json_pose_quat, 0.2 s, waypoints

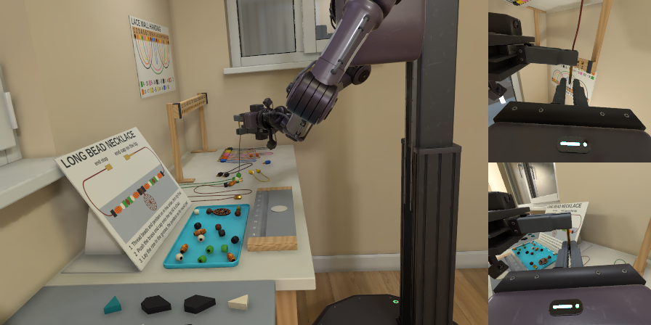R 457 -175 201, 71 71 0, 71 -71 0, 4. L 456 -169 250, 71 -70 -1, 70 71 0, 12. Base. Camera 305 1141 417, 11 -96 -24, -99 -9 -8
{"right": {"position": [0.457, -0.175, 0.201], "rotation": [0.272, -0.653, -0.269, -0.654], "gripper": 0.004}, "left": {"position": [0.456, -0.169, 0.250], "rotation": [0.649, 0.270, 0.659, -0.269], "gripper": 0.012}, "base": [0.000, 0.000, 0.000]}

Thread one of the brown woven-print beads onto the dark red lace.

{"right": {"position": [0.456, -0.175, 0.201], "rotation": [0.271, -0.653, -0.269, -0.654], "gripper": 0.000}, "left": {"position": [0.452, -0.163, 0.250], "rotation": [0.644, 0.265, 0.666, -0.268], "gripper": 0.026}}
